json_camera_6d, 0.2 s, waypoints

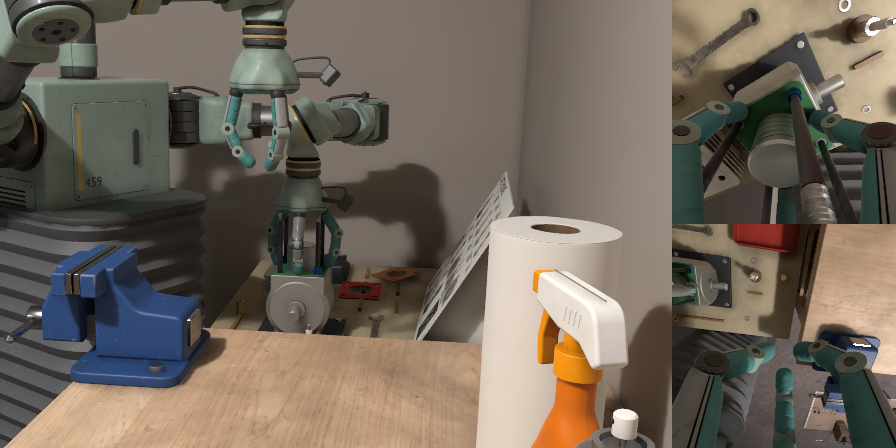R -100 -91 1127, -2 98 21, -47 17 -87, 22, tips 0 -19 146, 16 10 147, -16 10 146. L -59 65 1407, -2 98 21, -9 20 -97, 75, tips 0 36 146, 43 -22 146, -46 -23 147. Base. Camera 494, 3 -98 -21
{"right": {"position": [-0.100, -0.091, 1.127], "rotation": [0.884, 0.116, -0.453, -0.467, 0.172, -0.867], "gripper": 0.022, "thumb": [0.000, -0.019, 0.146], "index": [0.016, 0.010, 0.147], "middle": [-0.016, 0.010, 0.146]}, "left": {"position": [-0.059, 0.065, 1.407], "rotation": [0.996, 0.038, -0.085, -0.091, 0.204, -0.975], "gripper": 0.075, "thumb": [0.000, 0.036, 0.146], "index": [0.043, -0.022, 0.146], "middle": [-0.046, -0.023, 0.147]}, "base": [0.000, 0.000, 0.000]}

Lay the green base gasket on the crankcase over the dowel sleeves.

{"right": {"position": [-0.099, -0.091, 1.127], "rotation": [0.884, 0.116, -0.453, -0.467, 0.171, -0.868], "gripper": 0.022, "thumb": [0.000, -0.019, 0.146], "index": [0.016, 0.010, 0.147], "middle": [-0.017, 0.010, 0.146]}, "left": {"position": [-0.058, 0.066, 1.407], "rotation": [0.996, 0.037, -0.085, -0.091, 0.202, -0.975], "gripper": 0.060, "thumb": [0.000, 0.040, 0.147], "index": [0.035, -0.020, 0.146], "middle": [-0.037, -0.021, 0.147]}, "base": [0.000, 0.000, 0.000]}
